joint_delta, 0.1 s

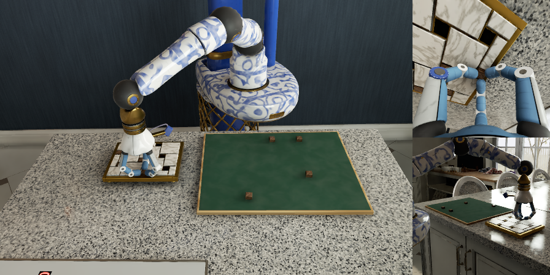R joints 32 60 -45 69 42 67 -54, 393 -480 26, 1 0 -100, 91 -41 1, 15, tips 0 -15 132, 14 8 132, -14 7 133. Torso joints 523. Base. Camera 1227 -547 694, -79 25 -56, 33 94 -5

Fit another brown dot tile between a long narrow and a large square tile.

R500500500500500500500485t500502500i497499499m502499499 B500500500
